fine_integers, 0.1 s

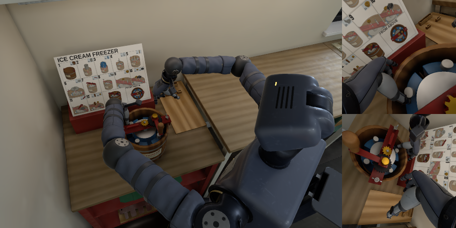R 546 -174 263, -21 -37 -91, 70 59 -40, 69, tips 15 -10 124, 15 104 124, 6 44 74, -10 40 66, -21 39 60. L 672 -22 143, -19 -4 -98, -79 60 13, 69, tips 16 10 123, 15 -104 124, 6 -44 74, -9 -40 66, -21 -39 60. Base. Camera 101 396 1063, 36 -51 -78, -76 -64 6
54552,-17417,26268,-12276,-27642,6676,6926,1515,-1029,12364,1470,10435,12410,628,4357,7424,-988,4048,6596,-2115,3886,5986,67172,-2156,14309,13167,-26379,-677,6886,1559,993,12269,1536,-10402,12427,600,-4384,7428,-950,-4018,6648,-2102,-3879,5997,0,0,0

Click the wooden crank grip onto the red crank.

54598,-17413,26243,-12273,-27639,6682,6887,1451,-962,12389,1472,10497,12411,630,4356,7415,-992,4053,6533,-2090,3877,5986,67148,-2043,14183,13183,-26409,-575,6543,1545,652,12349,1513,-10349,12499,628,-4338,7483,-951,-4019,6640,-2078,-3875,5994,4,0,3
